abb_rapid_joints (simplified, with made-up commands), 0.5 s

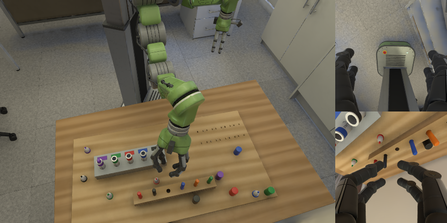R joints 60 22 34 76 109 141 62, 309 -717 173, -5 -43 -90, 100 -10 -1, 23, tips 19 -19 147, 18 19 146, -18 19 146, -18 -19 146. L joints -24 -41 89 66 114 155 -132, 384 59 79, 0 0 -100, 0 -100 0, 126, tips 18 74 147, 18 -74 147, -18 -74 147, -18 74 147. Torso joints 658. Base. Camera 354 -933 831, -13 53 -84, 96 26 2
T_ROB_R: MoveAbsJ [59.6,21.9,34.2,75.5,108.6,141.5,62.2], v10, fine, tool0;
T_ROB_R: g_MoveTo 22.6;
T_ROB_R: Set_thumb [18.6,-19.4,146.5];
T_ROB_R: Set_index [18.4,19.1,146.5];
T_ROB_R: Set_middle [-18.4,19.1,146.3];
T_ROB_R: Set_ring [-18.4,-19.2,146.3];
T_ROB_L: MoveAbsJ [-24.3,-40.5,89.5,66.3,114.2,154.7,-131.5], v10, fine, tool0;
T_ROB_L: g_MoveTo 126.1;
T_ROB_L: Set_thumb [18.4,74.0,146.6];
T_ROB_L: Set_index [18.4,-74.1,146.5];
T_ROB_L: Set_middle [-18.4,-74.1,146.5];
T_ROB_L: Set_ring [-18.4,74.1,146.5];
Set_torso [657.8];
Set_base [0.0,0.0,0.0];

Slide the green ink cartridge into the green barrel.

T_ROB_R: MoveAbsJ [48.0,32.8,23.1,68.5,114.1,131.1,77.2], v300, fine, tool0;
T_ROB_R: g_MoveTo 22.9;
T_ROB_R: Set_thumb [18.7,-19.2,146.8];
T_ROB_R: Set_index [18.4,19.5,146.6];
T_ROB_R: Set_middle [-18.4,18.8,146.4];
T_ROB_R: Set_ring [-18.4,-18.9,146.4];
T_ROB_L: MoveAbsJ [-24.3,-40.6,89.5,66.4,114.2,154.7,-131.6], v10, fine, tool0;
